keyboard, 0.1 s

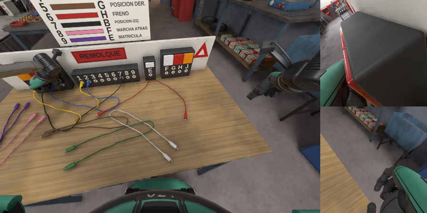R 345 311 302, -16 97 20, 77 0 64, 13, tips 17 27 106, 17 67 107, 6 44 74, -9 40 66, -21 39 59. L -561 418 439, -14 97 18, 99 14 5, 8, tips 17 -31 106, 18 -62 108, 7 -44 68, -10 -42 59, -22 -40 54. Base. Head 0 46. Camera 452, 0 79 61, 100 0 0

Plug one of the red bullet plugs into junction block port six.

R> x1 L> d1 r4 s2 middle 0 1 2 ring 0 1 1
